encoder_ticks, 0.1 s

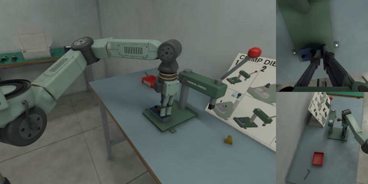R joints -26 111 83 102 69 92 -48, 655 -228 67, 1 0 -100, -49 -87 0, 6. Torso joints 536. Base. Camera 211 -467 416, 67 58 -47, 65 -76 -1
1753,3308,2994,3204,2829,3096,1503,6,536,0,0,2048

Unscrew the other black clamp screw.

1753,3306,2992,3205,2830,3099,1180,6,536,0,0,2048
